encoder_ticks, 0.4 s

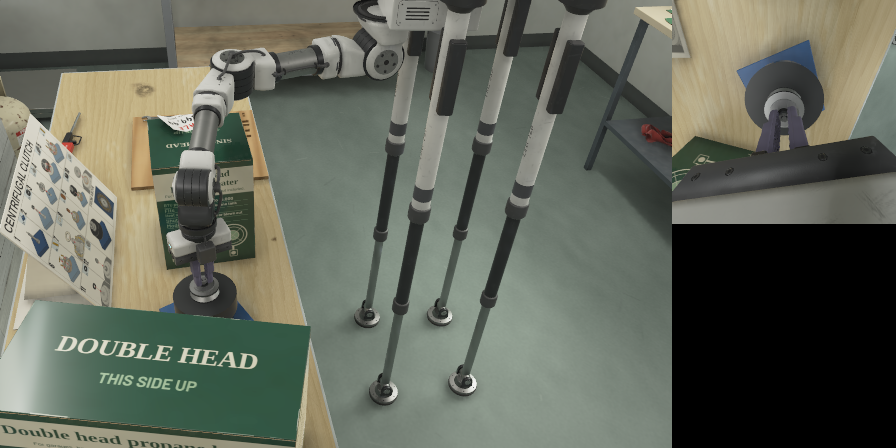R joints -13 91 -97 71 -87 84 152, 651 471 141, 0 0 -100, -92 -38 0, 12. Torso joints 672. Base. Camera 556 1378 1035, -14 -76 -64, -99 13 6
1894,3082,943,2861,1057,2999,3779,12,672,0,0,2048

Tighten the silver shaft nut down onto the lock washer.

1893,3082,943,2861,1057,2999,3769,27,672,0,0,2048
